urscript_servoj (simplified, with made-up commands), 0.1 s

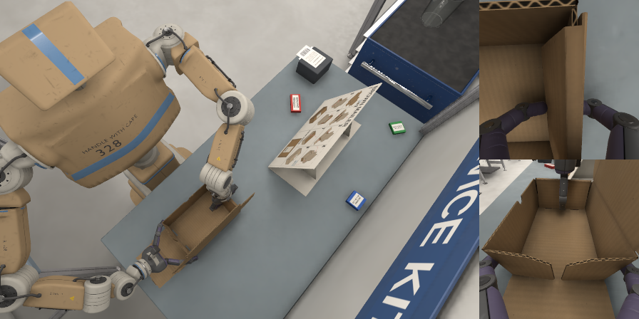R joints 57 47 -84 89 -36 25 129, 384 -129 43, 2 84 -55, 100 -2 -1, 126, tips 0 -89 137, 0 89 136. L joints 89 0 -117 76 -64 5 74, 397 90 7, 0 0 -100, 5 100 0, 26, tips 0 21 127, 0 -22 128. Torso joints 565. Base. Camera 601 -29 1049, -25 26 -93, 73 68 -1
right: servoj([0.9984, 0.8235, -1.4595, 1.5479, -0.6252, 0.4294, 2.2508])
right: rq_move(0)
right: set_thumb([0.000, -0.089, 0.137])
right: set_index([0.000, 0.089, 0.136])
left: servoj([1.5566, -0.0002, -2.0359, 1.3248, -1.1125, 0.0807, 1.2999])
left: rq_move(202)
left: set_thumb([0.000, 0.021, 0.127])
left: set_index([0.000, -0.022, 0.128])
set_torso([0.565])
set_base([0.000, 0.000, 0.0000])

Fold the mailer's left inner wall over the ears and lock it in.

right: servoj([0.9982, 0.8221, -1.4593, 1.5492, -0.6245, 0.4267, 2.2522])
right: set_thumb([0.000, -0.087, 0.138])
right: set_index([0.000, 0.087, 0.138])
left: servoj([1.5514, 0.0703, -2.0147, 1.3772, -1.0706, 0.0731, 1.2783])
left: rq_move(235)
left: set_thumb([0.000, 0.015, 0.127])
left: set_index([0.000, -0.013, 0.125])
